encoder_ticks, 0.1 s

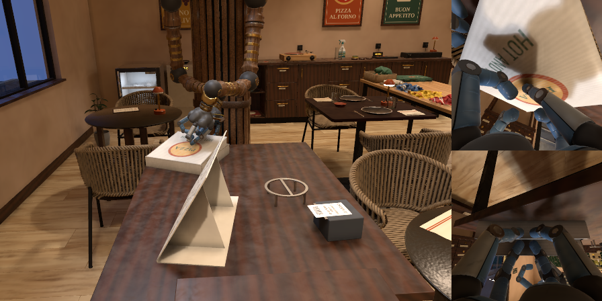R joints -21 -20 -31 103 -54 -69 29, 415 12 60, 70 -16 -69, 64 58 51, 24, tips 0 -22 179, 22 1 178, 0 22 179, -22 0 179. L joints -7 10 -8 89 24 -94 -81, 593 4 89, -2 -40 -92, 13 91 -40, 13, tips 0 -2 177, 34 0 132, 0 -34 132, -34 0 132. Torso joints 579. Base. Camera 2166 497 624, -92 -19 -33, -20 98 -2
1809,1823,1701,3224,1435,1268,2376,24,0,-22,179,22,1,178,0,22,179,-22,0,179,1970,2163,1958,3061,2325,982,1132,13,0,-2,177,34,0,132,0,-34,132,-34,0,132,579,0,0,2048

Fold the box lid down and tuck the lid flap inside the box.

1809,1823,1701,3224,1436,1267,2375,24,0,-21,179,22,0,178,0,22,179,-22,0,179,1970,2163,1957,3061,2325,984,1132,18,0,3,180,34,0,133,0,-34,132,-34,0,132,579,0,0,2048
